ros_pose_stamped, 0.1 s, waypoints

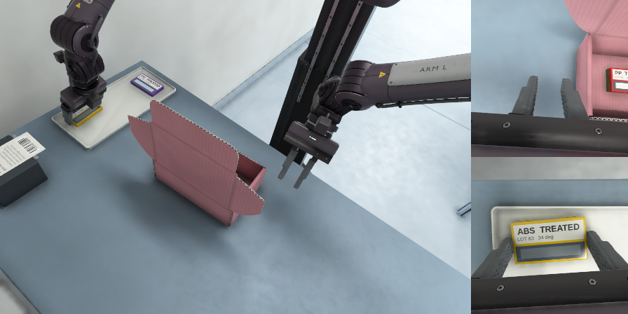R 473 -501 22, -1 -34 -94, -100 2 0, 94. L 403 105 137, 64 -1 -77, -2 -100 0, 30. Base. Camera 852 140 732, -57 -23 -79, -52 84 13
right_pose: {position: {x: 0.4728, y: -0.5014, z: 0.0220}, orientation: {x: 0.690, y: -0.703, z: 0.120, w: 0.124}}
right_gripper: {position: 0.0939}
left_pose: {position: {x: 0.4028, y: 0.1047, z: 0.1373}, orientation: {x: 0.940, y: -0.008, z: 0.341, w: 0.002}}
left_gripper: {position: 0.0301}
base: {forward: 0.0000, left: 0.0000, turn_left: 0.000}

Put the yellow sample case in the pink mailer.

right_pose: {position: {x: 0.4729, y: -0.5008, z: 0.0217}, orientation: {x: 0.693, y: -0.701, z: 0.121, w: 0.121}}
right_gripper: {position: 0.0843}
left_pose: {position: {x: 0.4027, y: 0.1056, z: 0.1373}, orientation: {x: 0.941, y: -0.007, z: 0.338, w: 0.001}}
base: {forward: 0.0000, left: 0.0005, turn_left: 0.000}
